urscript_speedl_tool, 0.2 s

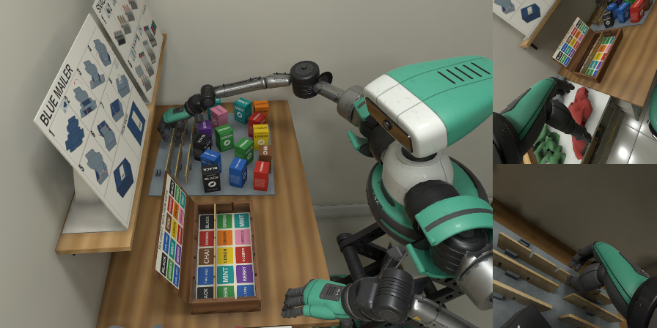R -282 959 1188, -22 97 -1, -97 -22 -1, 15, tips 15 32 125, 23 62 125, 6 62 125, -10 40 66, -21 39 60. L 138 778 408, 0 100 1, 85 1 -53, 96, tips 15 12 123, 21 -106 124, 4 -106 125, -13 -107 122, -28 -104 102. Base. Camera 1026, -1 68 74, 100 1 0

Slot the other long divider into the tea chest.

speedl(in_tool([0.000, -0.016, 0.053, 0.00, 0.00, 0.00]), a=5) # right
rq_move(216) # right
set_thumb([0.000, 0.000, 0.000]) # right
set_index([0.000, 0.000, 0.000]) # right
set_middle([0.000, 0.000, 0.000]) # right
set_ring([0.000, 0.000, 0.000]) # right
set_little([0.000, 0.000, 0.000]) # right
speedl(in_tool([0.000, 0.000, 0.000, 0.00, 0.00, 0.00]), a=5) # left
rq_move(0) # left
set_thumb([0.000, 0.000, 0.000]) # left
set_index([0.000, 0.000, 0.000]) # left
set_middle([0.000, 0.000, 0.000]) # left
set_ring([0.000, 0.000, 0.000]) # left
set_little([0.000, 0.000, 0.000]) # left
set_base([0.000, 0.000, 0.00])
